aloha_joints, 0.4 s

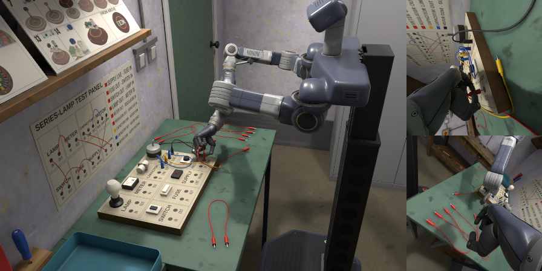R joints 59 82 -76 79 116 -92 -73, 466 -259 159, 0 0 -100, -8 100 0, 10, tips 17 30 106, 18 65 108, 6 44 74, -10 40 66, -21 39 60. L joints -7 94 -127 71 73 -105 84, 488 127 59, -30 70 -65, -92 -39 0, 0, tips 18 -36 106, 19 -57 107, 7 -45 63, -10 -43 56, -22 -41 51. Torso joints 575. Base. Camera 79 1294 874, 29 -82 -50, -95 -30 -5
[-0.122, 1.637, -2.217, 1.243, 1.276, -1.832, 1.460, 0.00, 0.018, -0.036, 0.106, 0.019, -0.057, 0.107, 0.007, -0.045, 0.063, -0.010, -0.043, 0.056, -0.022, -0.041, 0.051, 1.034, 1.439, -1.326, 1.371, 2.019, -1.613, -1.271, 0.10, 0.017, 0.030, 0.106, 0.018, 0.065, 0.108, 0.006, 0.044, 0.074, -0.010, 0.040, 0.066, -0.021, 0.039, 0.060, 0.575, 0.000, 0.000, 0.000]

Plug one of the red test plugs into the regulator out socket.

[-0.113, 1.641, -2.199, 1.254, 1.271, -1.811, 1.482, 0.00, 0.019, -0.043, 0.103, 0.020, -0.049, 0.103, 0.007, -0.045, 0.063, -0.010, -0.043, 0.055, -0.021, -0.041, 0.051, 1.035, 1.439, -1.326, 1.371, 2.019, -1.613, -1.271, 0.10, 0.018, 0.030, 0.106, 0.018, 0.065, 0.108, 0.006, 0.044, 0.074, -0.011, 0.040, 0.066, -0.021, 0.040, 0.059, 0.575, 0.000, 0.000, 0.000]
